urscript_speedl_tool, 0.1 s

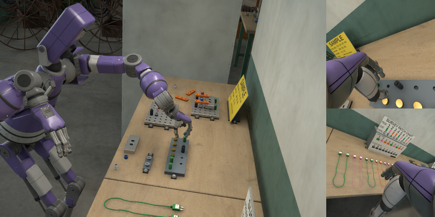R -307 636 871, 0 100 0, 76 0 -65, 96, tips 15 -12 123, 21 106 124, 4 106 125, -13 107 122. L 150 848 1291, -1 100 0, -92 -1 -40, 30, tips 15 -24 124, 24 -69 126, 6 -69 125, -10 -40 66. Base. Camera 954, 3 48 88, 100 -7 0

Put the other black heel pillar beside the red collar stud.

speedl(in_tool([0.000, 0.000, 0.000, 0.00, 0.00, 0.00]), a=5) # right
rq_move(0) # right
set_thumb([0.000, 0.000, 0.000]) # right
set_index([0.000, 0.000, 0.000]) # right
set_middle([0.000, 0.000, 0.000]) # right
set_ring([0.000, 0.000, 0.000]) # right
speedl(in_tool([0.033, 0.003, 0.046, -0.03, 0.00, 0.05]), a=5) # left
rq_move(176) # left
set_thumb([0.000, 0.000, 0.000]) # left
set_index([0.000, 0.000, 0.000]) # left
set_middle([0.000, 0.000, 0.000]) # left
set_ring([0.000, 0.000, 0.000]) # left
set_base([0.000, 0.000, 0.00])
